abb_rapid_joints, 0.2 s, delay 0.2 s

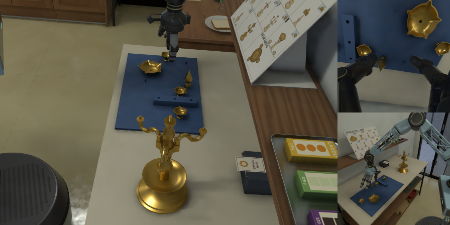R joints 23 48 34 93 -33 50 -54, 787 -3 165, 0 0 -100, 22 98 0, 63, tips 0 -44 176, 30 122 160, 0 42 178, -30 124 157. Torso joints 564. Camera 301 -1159 906, 31 70 -65, 94 -34 8
MoveAbsJ [23.2,48.0,34.0,92.6,-33.2,49.6,-53.5], vmax, fine, tool0;
g_MoveTo 63.3;
Set_thumb [0.0,-44.3,176.0];
Set_index [30.3,121.8,159.6];
Set_middle [0.0,42.3,178.1];
Set_ring [-30.3,124.4,157.2];
Set_torso [564.4];

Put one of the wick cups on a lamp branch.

MoveAbsJ [12.4,53.4,31.5,85.2,-33.0,50.9,-45.2], vmax, fine, tool0;
g_MoveTo 64.1;
Set_thumb [0.0,-44.7,176.0];
Set_index [30.3,125.6,155.9];
Set_middle [0.0,42.7,178.2];
Set_ring [-30.3,124.8,157.3];
